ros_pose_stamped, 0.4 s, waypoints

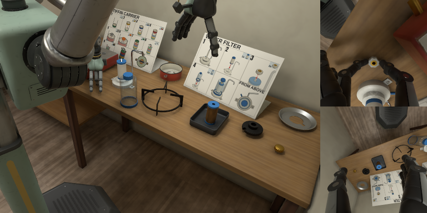R 456 -340 1231, 0 0 -100, 0 100 0, 126, tips 0 -75 145, 23 74 147, 0 74 147, -23 74 147. L 411 279 800, 1 1 -100, 58 82 1, 26, tips 0 23 145, 23 -103 129, 0 -20 147, -23 -98 133. Base. Camera -116 -848 1550, 52 60 -60, 77 -63 4
right_pose: {position: {x: 0.4565, y: -0.3400, z: 1.2309}, orientation: {x: 0.000, y: -1.000, z: 0.000, w: 0.001}}
right_gripper: {position: 0.1261}
right_thumb: {thumb_x: 0.0000, thumb_y: -0.0753, thumb_z: 0.1451}
right_index: {index_x: 0.0230, index_y: 0.0736, index_z: 0.1467}
right_middle: {middle_x: 0.0000, middle_y: 0.0736, middle_z: 0.1467}
right_ring: {ring_x: -0.0230, ring_y: 0.0736, ring_z: 0.1467}
left_pose: {position: {x: 0.4105, y: 0.2792, z: 0.7996}, orientation: {x: 0.303, y: 0.953, z: 0.004, w: 0.003}}
left_gripper: {position: 0.0256}
left_thumb: {thumb_x: 0.0000, thumb_y: 0.0231, thumb_z: 0.1447}
left_index: {index_x: 0.0230, index_y: -0.1027, index_z: 0.1289}
left_middle: {middle_x: 0.0000, middle_y: -0.0201, middle_z: 0.1468}
left_ring: {ring_x: -0.0230, ring_y: -0.0977, ring_z: 0.1334}
base: {forward: 0.0000, left: 0.0000, turn_left: 0.000}

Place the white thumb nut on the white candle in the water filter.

right_pose: {position: {x: 0.4565, y: -0.3399, z: 1.2309}, orientation: {x: 0.000, y: -1.000, z: 0.000, w: 0.000}}
left_pose: {position: {x: 0.4120, y: 0.2801, z: 0.7989}, orientation: {x: 0.299, y: 0.954, z: 0.004, w: 0.002}}
left_gripper: {position: 0.0042}
left_thumb: {thumb_x: 0.0000, thumb_y: -0.0075, thumb_z: 0.1293}
left_index: {index_x: 0.0230, index_y: -0.0966, index_z: 0.1340}
left_middle: {middle_x: 0.0000, middle_y: 0.0250, middle_z: 0.1175}
left_ring: {ring_x: -0.0230, ring_y: -0.0967, ring_z: 0.1345}
base: {forward: -0.0001, left: 0.0000, turn_left: 0.000}
